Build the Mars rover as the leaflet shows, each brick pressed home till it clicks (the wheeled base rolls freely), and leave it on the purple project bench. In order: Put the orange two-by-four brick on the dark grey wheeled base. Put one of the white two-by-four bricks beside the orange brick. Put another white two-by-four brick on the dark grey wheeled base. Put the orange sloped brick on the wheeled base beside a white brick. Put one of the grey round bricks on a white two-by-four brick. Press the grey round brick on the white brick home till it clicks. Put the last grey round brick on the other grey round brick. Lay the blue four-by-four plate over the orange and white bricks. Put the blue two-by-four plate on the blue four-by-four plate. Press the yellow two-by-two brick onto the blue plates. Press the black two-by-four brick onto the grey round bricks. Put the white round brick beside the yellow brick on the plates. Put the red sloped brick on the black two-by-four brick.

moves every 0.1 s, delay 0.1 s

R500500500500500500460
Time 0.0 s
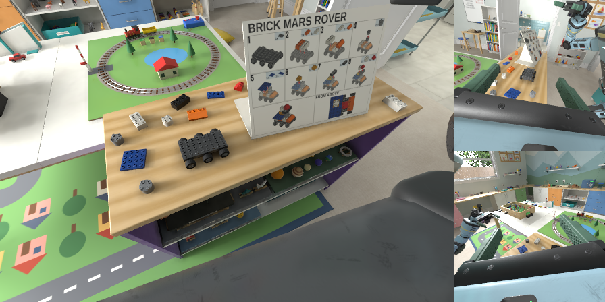C555 R515506311407507536535485592110e613563300 L406553281583508555554510417110e382597195

R506502503499500498460
R515506506497500496460
R527510510495500493465
R538513514494500489500
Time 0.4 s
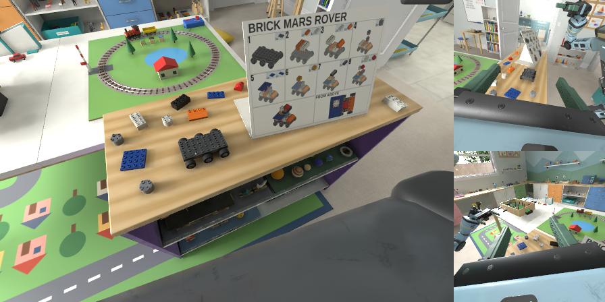C555 R519508313407512536534486593067e616563298 L406553281583508555554510417110e382597195

R544515517492500488500
R546516517492499487500e518498481
R547517517492499486500e514497485
R547517517492499486500e512494487
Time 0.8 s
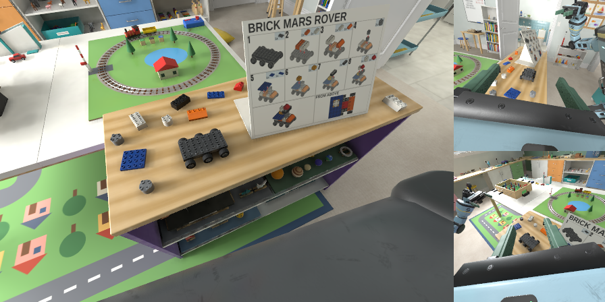C555 R538515320411532533531491594054e626562288 L406553281583508555554510417110e382597195

R548516518492499486500
R548517518492499486500
R547517517492499486500
R546516517493499486500
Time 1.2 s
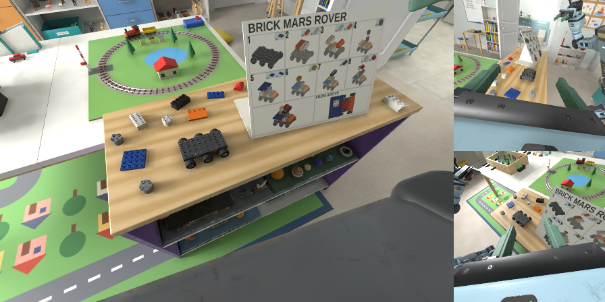C555 R559522327419553526528496596054e631558283 L406553281583508555554510417110e382597195

R540513514494499488500
R531511510495499491500e511480487
R518507507497500494500e510483487
R508503503
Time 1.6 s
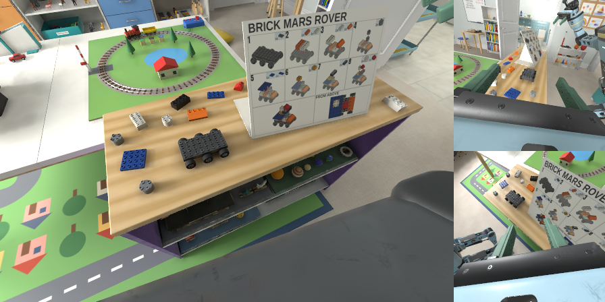C555 R575527332428567519526500597054e636551278 L406553281583508555554510417110e382597195

hold
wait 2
B500499501
B500495504
R500500500 B501489509
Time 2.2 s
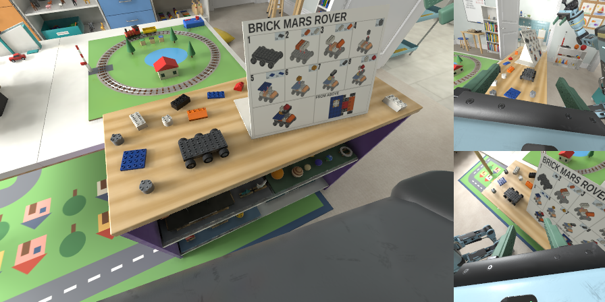C555 R576528333429568519526500596054e637549277 L406553281583508555554510417110e382597195

B502483513
B502479517
B503475520
B503471523
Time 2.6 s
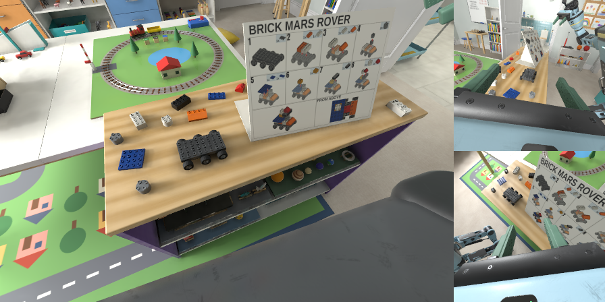C555 R576528333429568519526500596054e637548277 L406553281583508555554510417110e382597195

B503468526
B504466528
B504464529
B504464529
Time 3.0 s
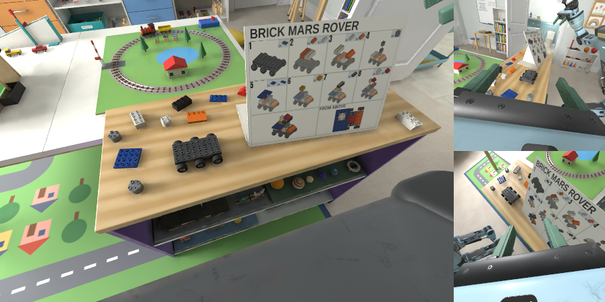C555 R576528333429568519526500596054e637548277 L406553281583508555554510417110e382597195

B504465528
B504465528
B504467527
B504470525
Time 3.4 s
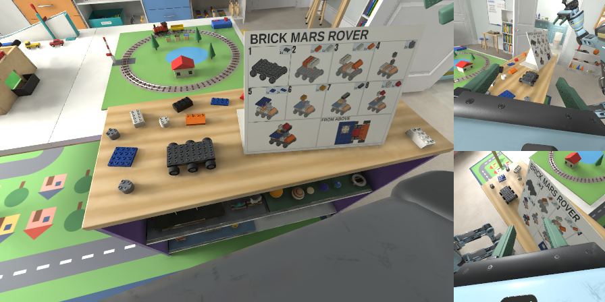C555 R576528333429568519526500596054e637548277 L406553281583508555554510417110e382597195

B503473522
B502477519
B502481515
B501486511
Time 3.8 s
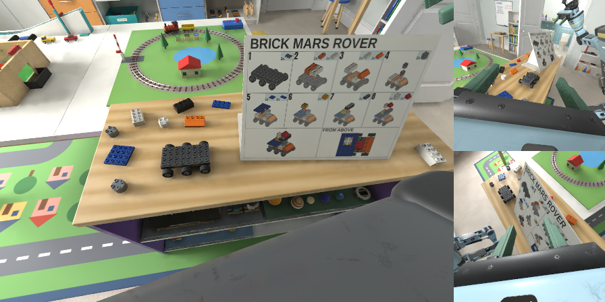C555 R576528333429568519526500596054e637548277 L406553281583508555554510417110e382597195

B501492507
B500497503
B499497502
B498493506
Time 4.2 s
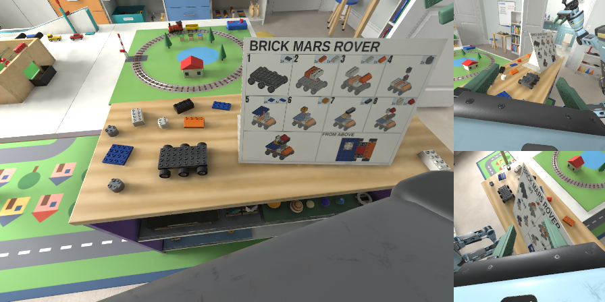C555 R576528333429568519526500596054e637548277 L406553281583508555554510417110e382597195

B497487511
B496481516
B496476519
B495472523
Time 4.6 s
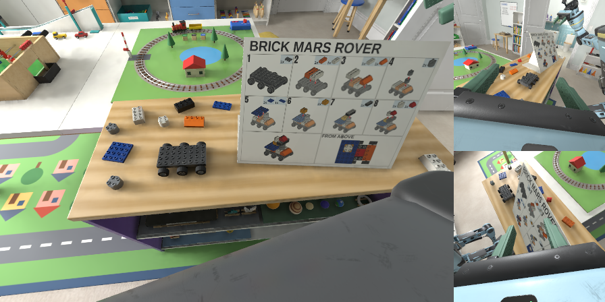C555 R576528333429568519526500596054e637549277 L406553281583508555554510417110e382597195

B494469526
B494467528
B493465529
B493464530
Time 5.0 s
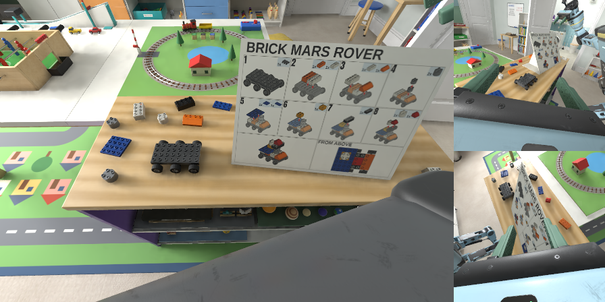C555 R576528333429568519526500596054e637548277 L406553281583508555554510417110e382597195

B493464530
B493465530
B494466529
B494469526
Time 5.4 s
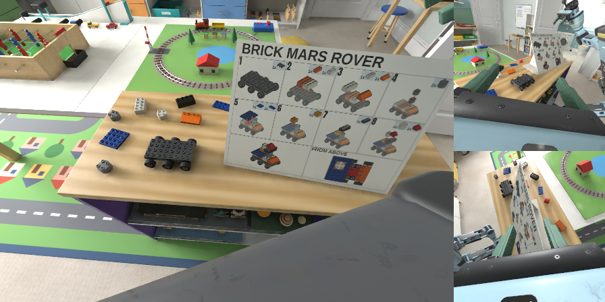C555 R576528333429568519526500596054e637548277 L406553281583508555554510417110e382597195

B495472523
B495476520
B496481517
B497485513
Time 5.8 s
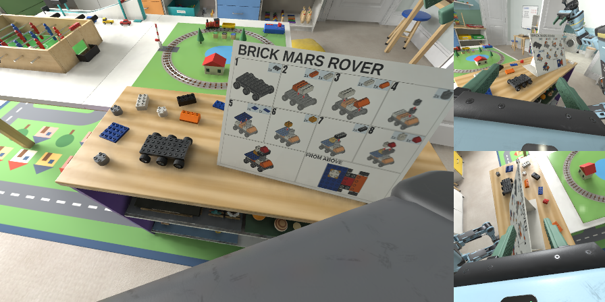C555 R576528333429568519526500596054e637548277 L406553281583508555554510417110e382597195

B498491508
B499496503
B499497503
B496493507
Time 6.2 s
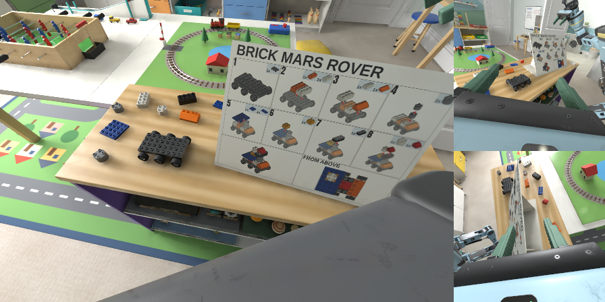C555 R576528333429568519526500596054e637549277 L406553281583508555554510417110e382597195

B493487513
B490480517
B487475522
B485471526
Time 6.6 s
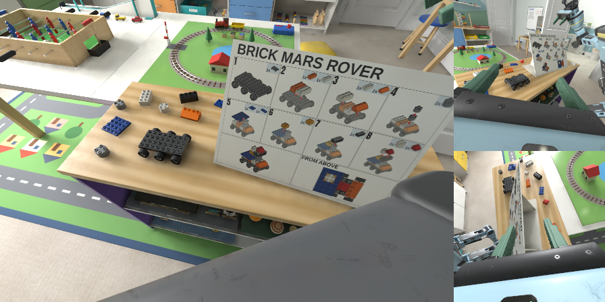C555 R576528333429568519526500596054e637548277 L406553281583508555554510417110e383597195

B483468529
B482466531
B482465533
B482464534
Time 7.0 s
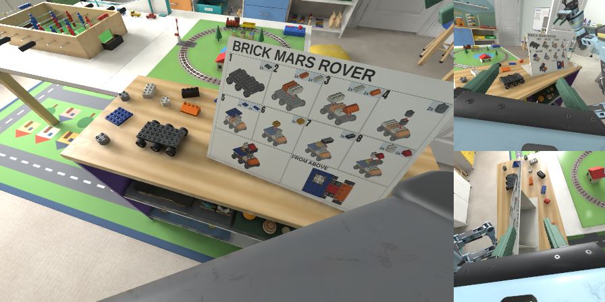C555 R576528333429568519526500596054e637548277 L406553281583508555554510417110e382597195

B483465533
B483467531
B484469528
B486472525
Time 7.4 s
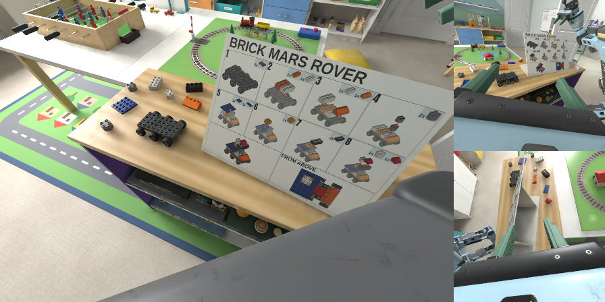C555 R576528333429568519526500596054e637548277 L406553281583508555554510417110e382597195

B488477521
B490482517
B493488512
B496493507
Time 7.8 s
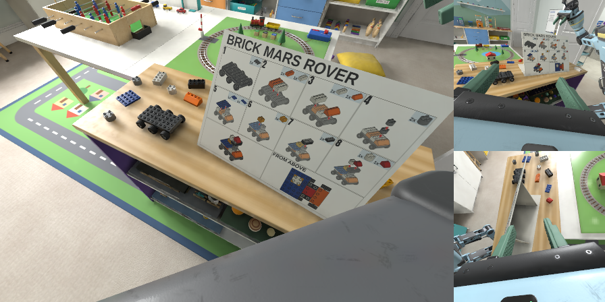C555 R576528333429568519526500596054e636548277 L406553281583508555554510417110e382597195

hold
hold
hold
hold
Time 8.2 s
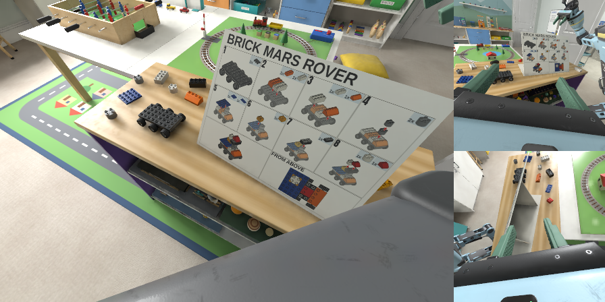C555 R576528333429568519526500596054e637549277 L406553281583508555554510417110e382597195

hold
hold
hold
R498510504
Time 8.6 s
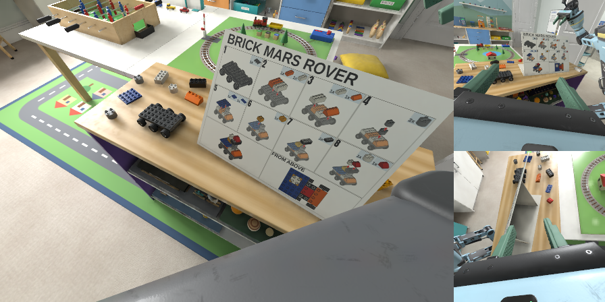C555 R576528333429568519526500596054e637549277 L406553281583508555554510417110e382597195

R495522509
R492533513
R491541517500499499500
R491546519
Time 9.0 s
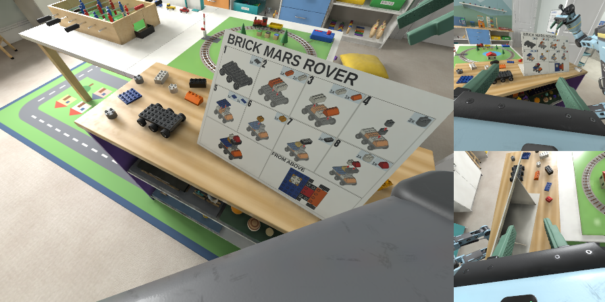C555 R574539337429568519526500597054e636554277 L406553281583508555554510417110e382597195

R490548519500499499500
R489548519
R489548519e490523503
R490547519500500499500e489523503
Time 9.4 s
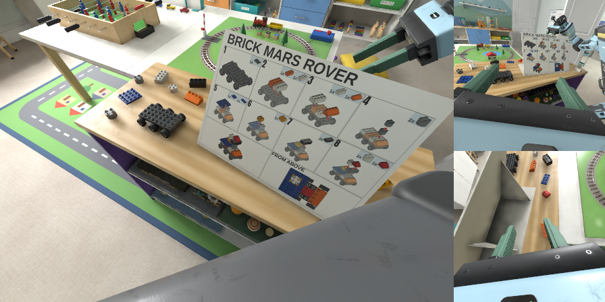C555 R569559346430569518525500597054e633565278 L406553281583508555554510417110e382597195

R490547520e488522504
R490546519500499499500
R491544517
R493538514
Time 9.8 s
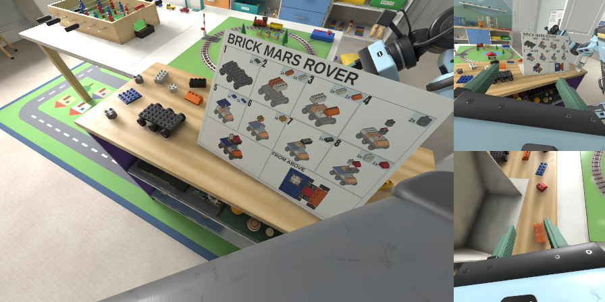C555 R565580354431570516523500597054e627575279 L406553281583508555554510417110e382597195

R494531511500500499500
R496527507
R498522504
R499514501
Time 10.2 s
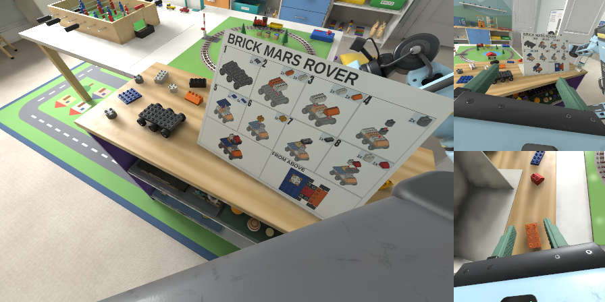C555 R562594358431571516523500597054e624580280 L406553281583508555554510417110e382597195

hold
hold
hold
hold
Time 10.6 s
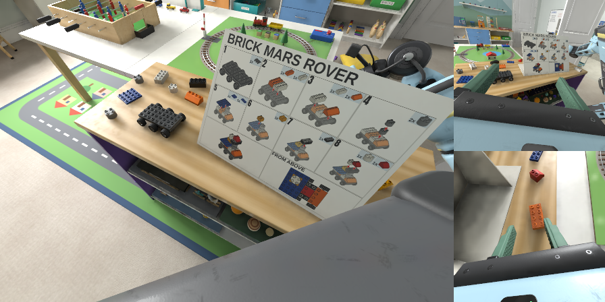C555 R562596358431571516523500597054e623581280 L406553281583508555554510417110e382597195

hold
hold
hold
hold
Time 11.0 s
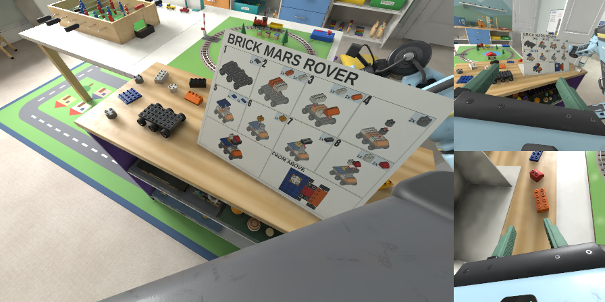C555 R562596358431571516523500597054e623581280 L406553281583508555554510417110e382597195

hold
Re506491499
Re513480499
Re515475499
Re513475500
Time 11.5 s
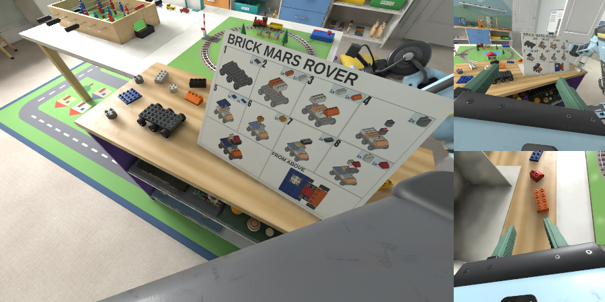C555 R562596358431571516523500597054e626577279 L406553281583508555554510417110e382597195

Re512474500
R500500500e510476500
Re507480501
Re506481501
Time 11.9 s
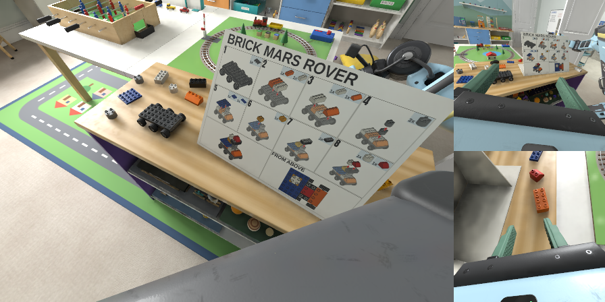C555 R562596358431571517523500597054e631567279 L406553281583508555554510417110e382597195

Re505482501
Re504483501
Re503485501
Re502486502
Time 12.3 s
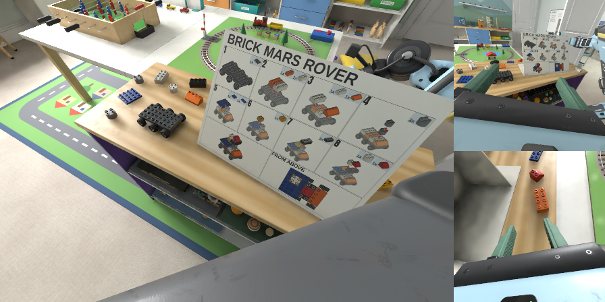C555 R562596358431571517523500597054e633559280 L406553281583508555554510417110e382597195

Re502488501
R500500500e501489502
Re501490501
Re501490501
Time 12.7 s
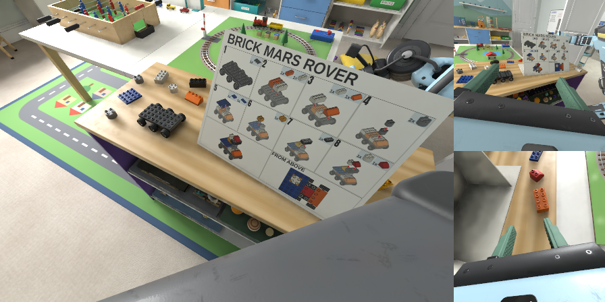C555 R562596358431571517523500597054e634553280 L406553281583508555554510417110e382597195

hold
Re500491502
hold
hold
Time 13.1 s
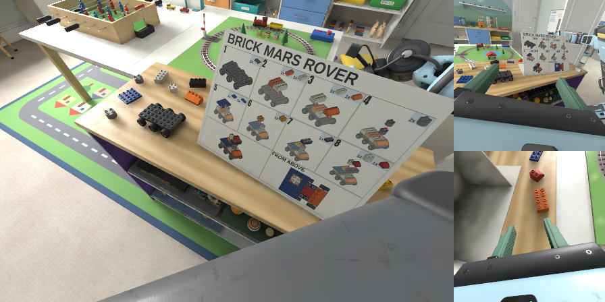C555 R562596358431571517523500597054e634549281 L406553281583508555554510417110e382597195

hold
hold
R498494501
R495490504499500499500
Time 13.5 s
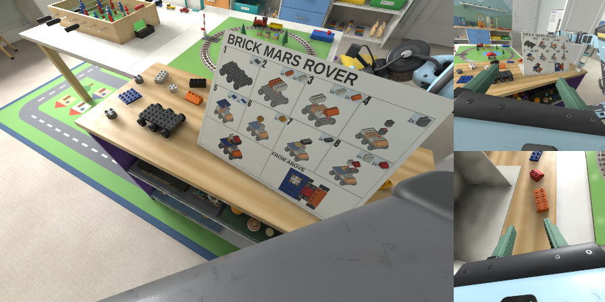C555 R562596358431571517523500597054e634549281 L406553281583508555554510417110e382597195

R488501511499501496500e490500515
R483515516499502494500
R484519514499501495500
R490516509499501496500
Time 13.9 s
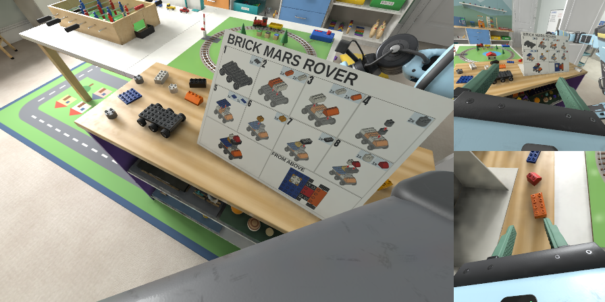C555 R557597363435574517525500597054e630549286 L406553281583508555554510417110e382597195

R496509504
hold
R500500500
hold
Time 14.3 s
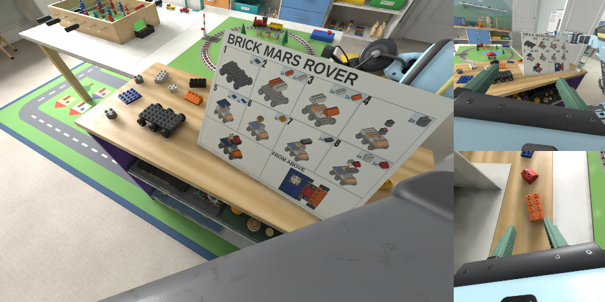C555 R555601365438577517525500597054e628551290 L406553281583508555554510417110e382597195

R499500501
R493500504
R486499508
R479499513
R475499516
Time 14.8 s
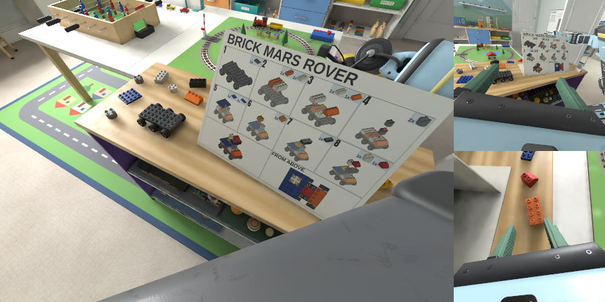C555 R552601367438577516525500597054e625552292 L406553281583508555554510417110e382597195

R478502513
R484504509
R493503505500500500500
hold
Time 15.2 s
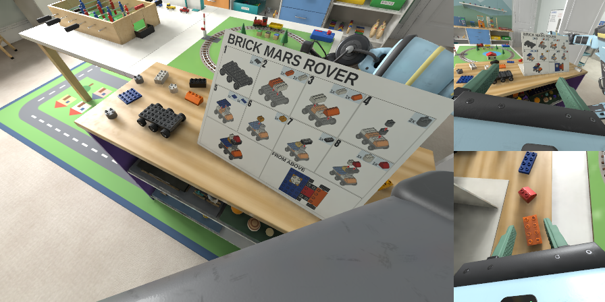C555 R543602372438577516525500597054e618554299 L406553281583508555554510417110e382597195

hold
hold
R500506500
R500513500500500500493
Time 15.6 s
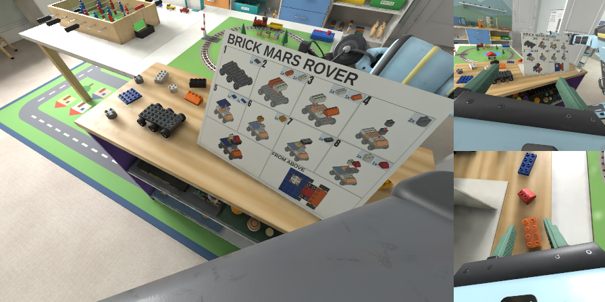C555 R542602373438577516525500597054e618554299 L406553281583508555554510417110e382597195

R500515499
R500512499
R500509500
R500508500
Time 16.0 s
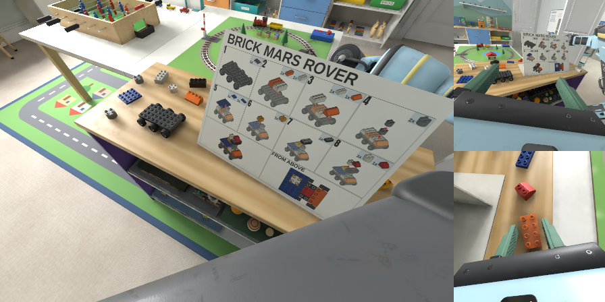C555 R542608373438577516525500597047e617556299 L406553281583508555554510417110e382597195

hold
R500501500
R500500500500500500460
R500500500500500500460
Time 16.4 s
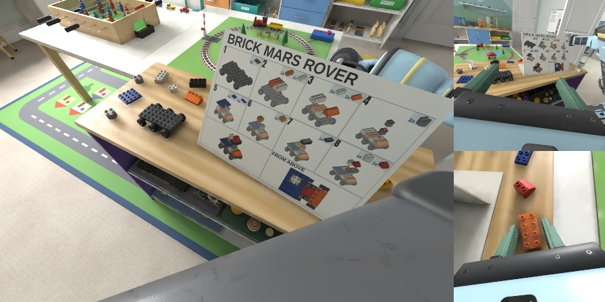C555 R542609373438577516525500597047e617557299 L406553281583508555554510417110e382597195

R500500500500500500460
R500500500500500500468
R500498500
R500488500
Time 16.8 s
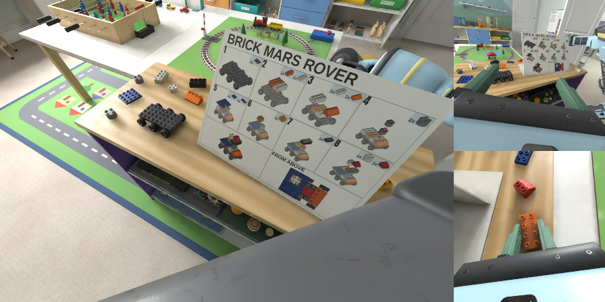C555 R542609373438577516525500597030e617557299 L406553281583508555554510417110e382597195

R501476500500501500500
R502463496500502500500
R503453492500503500500
R504448490500505500500
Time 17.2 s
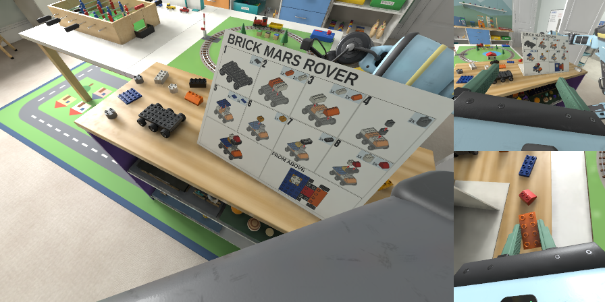C555 R543597371438577518527500596030e619553298 L406553281583508555554510417110e382597195

R504448488500506500500e512479491
R505448487500506500500e511479491
R505449487499506500500
R505449487499506500500
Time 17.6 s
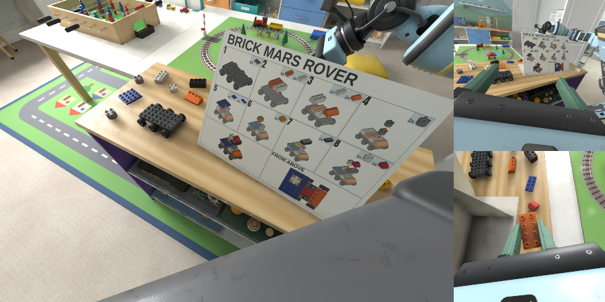C555 R545574366440576524536500593030e624545294 L406553281583508555554510417110e382597195

R505448487500506500500
R504447487500506500500
R504449487500506500500
R505450487500506500500
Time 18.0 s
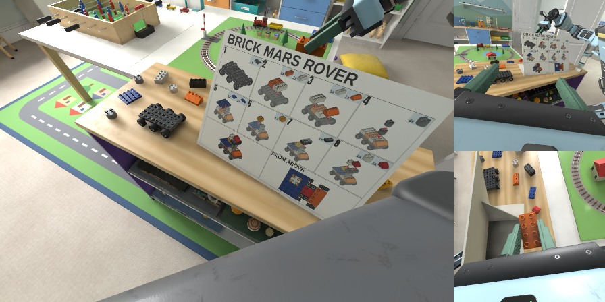C555 R547551360442576529545500589030e626538292 L406553281583508555554510417110e382597195

R505451488500506499500e497483501
R503460490500505499500e497484501
R502471493500504500500
R502486497
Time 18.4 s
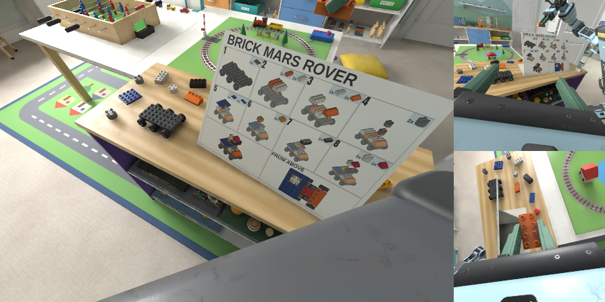C555 R549532356446577534552500585030e626532292 L406553281583508555554510417110e382597195

R501495499
hold
hold
hold
R500496500e498501503 L500495500e497494497
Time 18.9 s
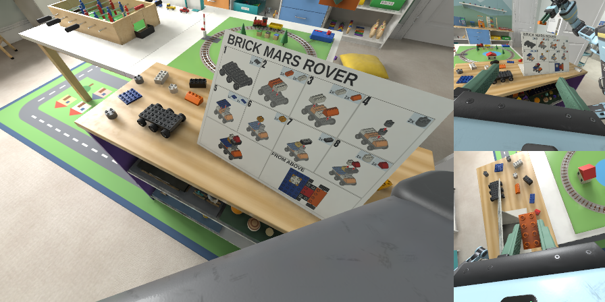C555 R549529355446577534553500585030e625531292 L406553281583508555554510417110e382597195

R500487500e495499505 L500487500e495484495
R500479499e493494507 L500480499e495476494
R500475499501500500500e492489507 L500475499501500500500e495473495
R500474500e493487506 L500474500e495473497
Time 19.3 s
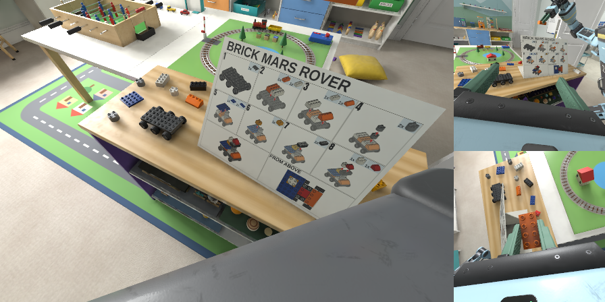C555 R549528356445576534553500585030e623535296 L405551282583508555554510417110e380596195

R500478501e494486504 L500478501e497476497
R500480500e495486503 L500480500e498477497
R500480500e496485502 L500480500e498477497
R500480500e496485502 L500480500e499477497
